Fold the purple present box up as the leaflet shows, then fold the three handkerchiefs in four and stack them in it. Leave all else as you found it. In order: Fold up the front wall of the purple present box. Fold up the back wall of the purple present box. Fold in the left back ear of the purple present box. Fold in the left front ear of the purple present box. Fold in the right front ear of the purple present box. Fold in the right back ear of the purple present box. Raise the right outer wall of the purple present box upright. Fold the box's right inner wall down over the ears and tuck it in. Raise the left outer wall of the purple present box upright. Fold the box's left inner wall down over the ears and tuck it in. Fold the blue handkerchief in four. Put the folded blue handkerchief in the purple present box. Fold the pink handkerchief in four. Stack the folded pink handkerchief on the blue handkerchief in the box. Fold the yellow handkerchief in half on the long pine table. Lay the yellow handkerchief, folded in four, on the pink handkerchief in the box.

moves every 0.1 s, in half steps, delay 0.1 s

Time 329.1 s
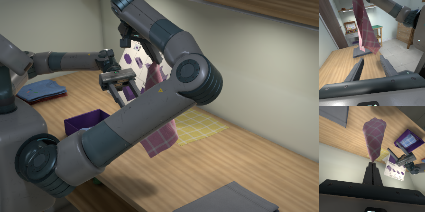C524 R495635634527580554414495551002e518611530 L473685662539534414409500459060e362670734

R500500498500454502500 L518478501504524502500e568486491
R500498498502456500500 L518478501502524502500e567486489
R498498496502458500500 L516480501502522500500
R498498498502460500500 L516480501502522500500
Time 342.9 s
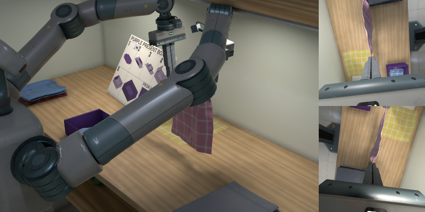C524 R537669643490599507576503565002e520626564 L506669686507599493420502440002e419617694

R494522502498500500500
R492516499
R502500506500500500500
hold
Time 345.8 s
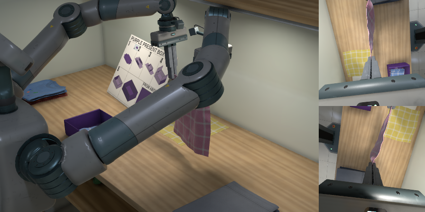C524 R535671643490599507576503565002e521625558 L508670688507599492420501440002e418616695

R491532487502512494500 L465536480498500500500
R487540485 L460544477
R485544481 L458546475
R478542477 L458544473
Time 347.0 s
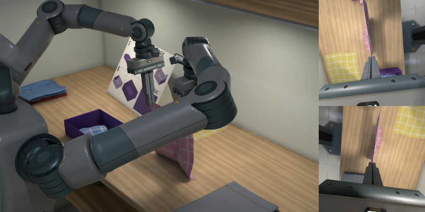C524 R519691628494599509580500560002e527631539 L486691672507599492420501440002e401615706

R432578448 L431578451
R433582450 L433582450e491514515
R437580452 L435580452
R441576454 L439574456
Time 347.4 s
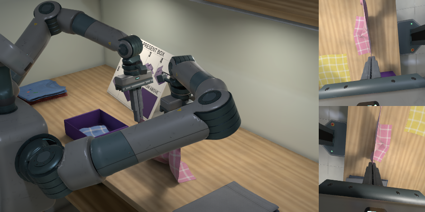C524 R508703620494599508580500560002e529634532 L475703665507599492420501440002e398617710

R447564459 L445562462
R456550467 L454550467
R466534476 L466534476
R479520483 L477522484
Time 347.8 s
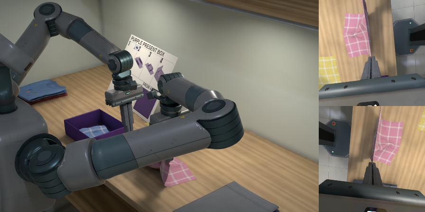C524 R500714614494599508580500560002e531639528 L467714658507599492420501440002e397619711

R487510491
hold
hold
hold
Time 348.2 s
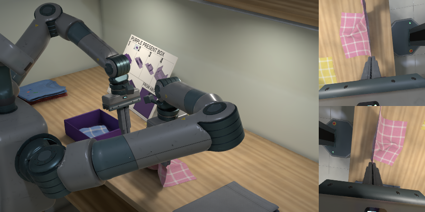C524 R499716613493599508580500560002e531640527 L465716657507599491420500440002e397619711

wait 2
R498498500 L498498502
R496496502
hold
L498498502
R498498500
hold
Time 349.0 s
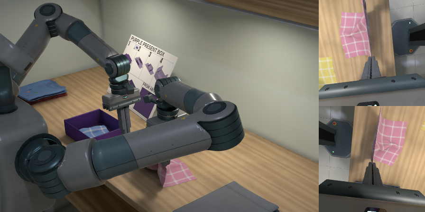C524 R498716613493599508580500560002e531640528 L465716657507599491420500440002e397619712

hold
R489504493e498496500 L487504493
R479510483500502500500 L475510484500498502500
R464522470 L460522473500498504500e506498496
R451532459498502504500 L447532463498500506500e510502497
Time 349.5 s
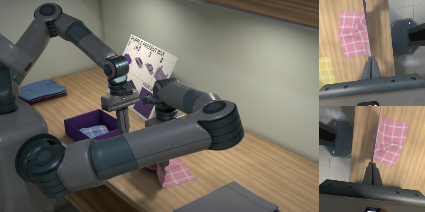C524 R497716612493599508580500560002e531640528 L464716657507599491420500440002e397619712

R441542452495500508500 L437542454495500508500e514508497
R434550446493500511500 L430550449491500511500
R428552443489500515500 L424552445489500515500
R426552441489500515500 L422552445489500515500
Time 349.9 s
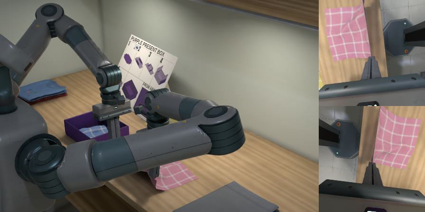C524 R488724605490599506580504560002e531642526 L454723649502599489420495440002e398620711

R424548441489500517500 L422548443489500517500
R426544443489500517500e506530502 L424544445489500515500e524530502
R432536448489500515500 L431536451489500515500e522526503
R441528454491500513500 L439528456491500513500
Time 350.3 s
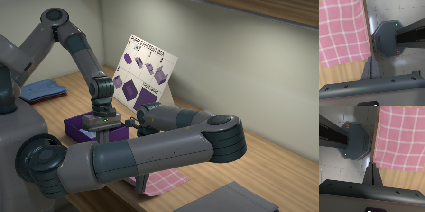C524 R476731596481598501579515559002e533648525 L442731640494598483421485440002e401624712

R454518465493500509500 L452518467493500511500
R468510474494500506500 L466512476
R481504485 L479506487
hold
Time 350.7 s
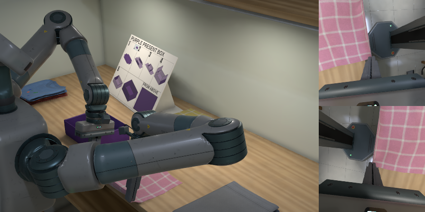C524 R469734591477597497578520559002e533650526 L436734635489597479422479441002e404626712

L494500498
hold
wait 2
R500488500 L500488502
R502474502498500500500 L502476504
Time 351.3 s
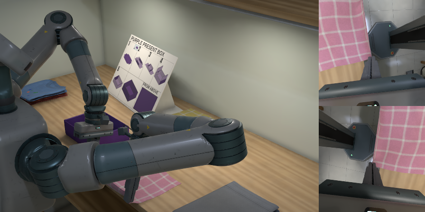C524 R469735590476597496578521559002e533650526 L435735635489597479422479441002e404627712

R509456507 L509458509498500502500
R517440515 L515442515
R534428526496500502500 L532430528496500504500
R551422541496500504500 L547424541496500504500e468488508
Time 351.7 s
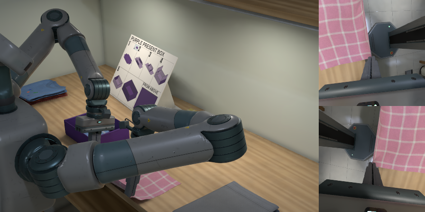C524 R470728591476597496578522558002e533647525 L437728636488597478422478441002e402625712

R570430555493500509500 L568430558495500508500e483502509
R587444568491500513500 L585444568493500513500e503518508
R597472576489500515500 L597470578489500517500e527544508
R604500581487500517500e506526564 L602500579487500519500e548562505
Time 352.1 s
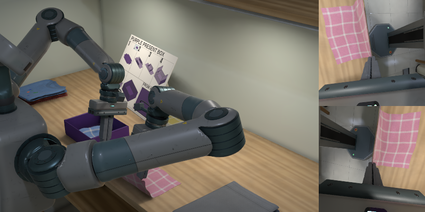C524 R481718600471595492577528557002e532644527 L448718645484596475423472442002e398624714

R601532577487500519500e507542576 L597532578485500519500e564578502
R593556572487500519500 L589556572485500519500e570586497
R580574561487500517500 L576574563487500517500
R563580550489500515500 L562582552489500515500
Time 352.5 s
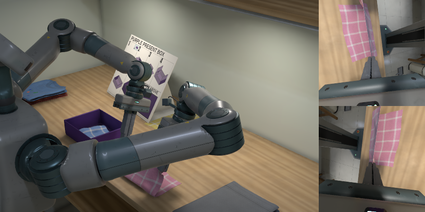C524 R497722612461591485573541555002e533649537 L463722657474591467427459445002e406635715

R547578537491500513500 L545578539491500513500
R534568526493500511500 L530570528493500511500
R521554517 L517552517
R513538509 L507538512
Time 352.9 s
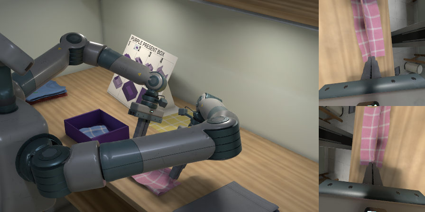C524 R505734619453586481569549553002e534659547 L471734663467586462431450448002e415648713

R504522504 L502522506
hold
hold
hold
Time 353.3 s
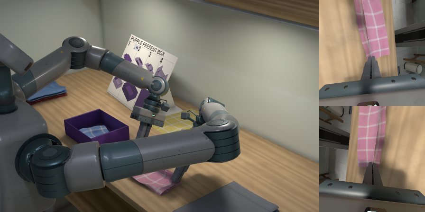C524 R506737620453586480569550553002e533662550 L472737664467586461431450448002e417652713

hold
hold
hold
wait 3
R498498496492498505500 L496500498497500508500
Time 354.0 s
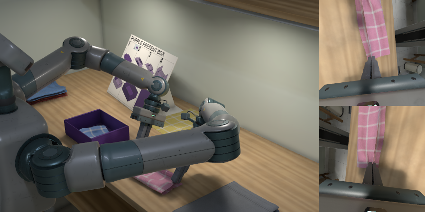C524 R506737620453586480569550553002e533662550 L472738664467586461431450448002e417652713

R496494494487498511500 L494498496493502515500
R494490494481498519500 L492496495485502521500
R494488494478500526500 L492494495482502525500
R492488495478500528500 L492494495480500527500
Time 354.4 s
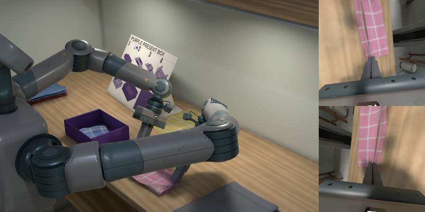C524 R506736620448581475565557550002e533663553 L471737664460581458435442451002e419654712

R494488494480500525500 L492496497482500527500
R496492496485500519500 L494498498487500521500e533534478
R496496496491500513500 L496498498491500513500
hold
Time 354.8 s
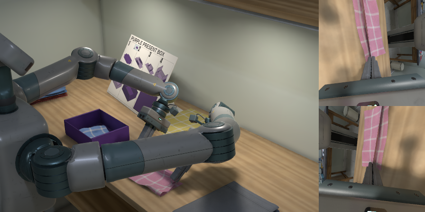C524 R505735619437571467557570543002e532668559 L471737663450571450443430457002e424661709

hold
L496498500500500502500
hold
R500498500 L498500500
hold
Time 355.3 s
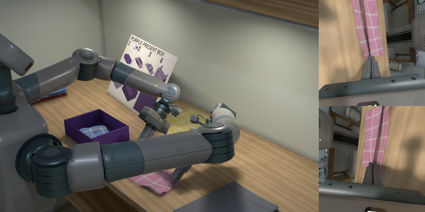C524 R505735619436569466555572542002e531669560 L470737663449569449445428458002e425662708

hold
hold
R489482493502500496500e502484494 L487480493502500496500
R479464483503498492500e505466478 L479460485505500492500
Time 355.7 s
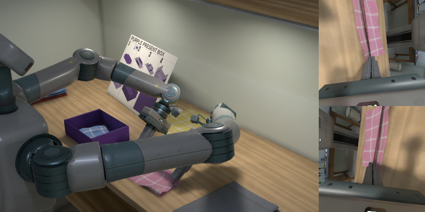C524 R505735619436569466555572542002e531669560 L470737663448569449445428458002e425662708

R464444472507498485500e507442457 L462436474509500485500
R449434461511498481500 L447422463513500481500
R437426452514500477500 L435416452516500477500
R428424443518500475500 L426418445518500473500e420396525
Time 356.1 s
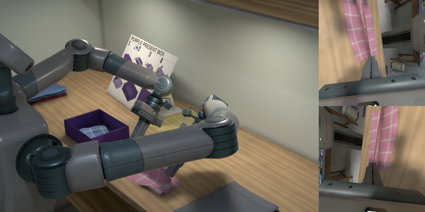C524 R499727615442575468560566545002e532662554 L465728659454575453440434455002e419654712

R422432439522500470500 L420430441520500471500
R420446437522498470500 L418444439522500470500
R426468445518498475500 L426466447518500475500
R441484454515498481500 L439482456515500479500
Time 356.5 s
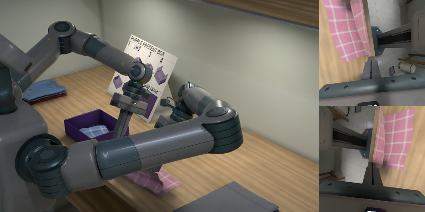C524 R488717606455586477569550552002e533650540 L453718650466586462431450448002e406637716

R462494470509500487500 L458494469
R483500485504500494500 L477500484
R504500504498500502500 L500500500498500502500
R525502518495500508500 L521502519495500508500e520518499
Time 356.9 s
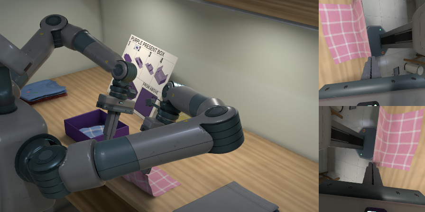C524 R482716602461590481572543555002e532646534 L447716646473590466428457446002e400631716

R547512537489500517500 L542512533489500515500e538540497
R563526548485502521500 L557528544485500521500e554558494
R572546553484502523500 L565546550484500523500
R572558553484502523500 L568560552482500525500
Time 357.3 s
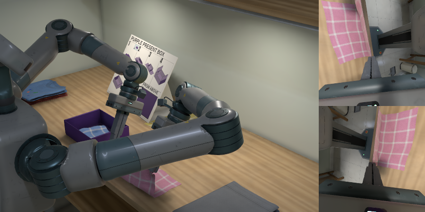C524 R489719607453585476568553551002e533649539 L454719651465585460432448449002e404636716

R565566550484500523500 L562568550484502523500
R557570544485500521500e492566587 L557570544485502521500
R549566537487500519500e490566583 L547564539487500519500
R540558529489500515500 L538558531489500515500
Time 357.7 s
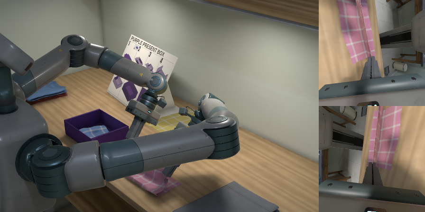C524 R500729615442575469560566546002e533660551 L464729658454575453439435455002e415650714

R530544522491500511500 L528544524491500513500
R521532515494500506500 L519532515
L509518509
hold
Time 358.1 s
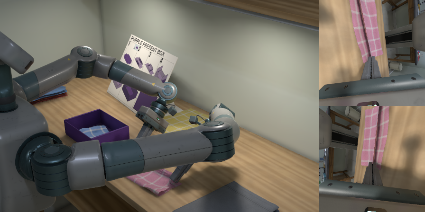C524 R505736619437569465556572542002e531668560 L469736662449569449444428458002e423660710

R500502500
hold
hold
hold
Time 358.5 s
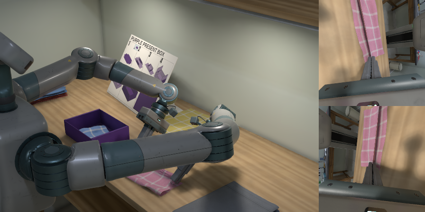C524 R505737619437569465555572542002e531669561 L469737663449569449444428458002e424661709

R498496496498500500510 L498496498500500502510
R496494494498500500516 L496494496500500502516
R492490495 L494490494
R492490495500500500510 L492490495500500500510
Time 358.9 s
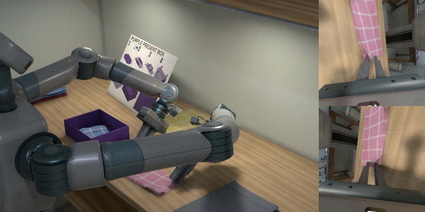C524 R505736619436569465555572542018e531669561 L469736662449569449445428458018e424661709

R492486495 L492486495
R492490497500500500506 L492490495500500500506
R496484500 L498486496
R500486502500500500504 L502486500500500500504
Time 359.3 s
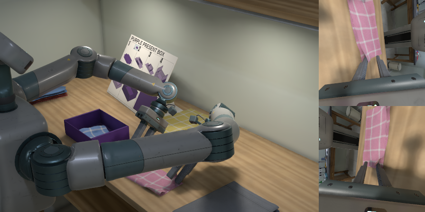C524 R504735618436569465555572541034e531668560 L468735662449569449445428458034e423660710

R509480507 L508480505
R513478509 L513478509
R515474513 L515476513
R517472513 L517474513
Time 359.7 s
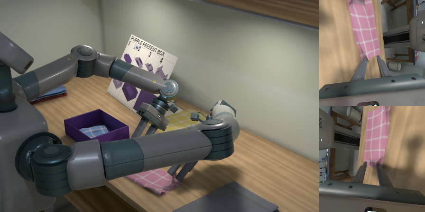C524 R505732619436569465555572541038e531667561 L470732663449569449445428458038e423659709

R515472513 L517472513
R515474511500500498503 L515474511500500500503
R508480505 L509480507
hold
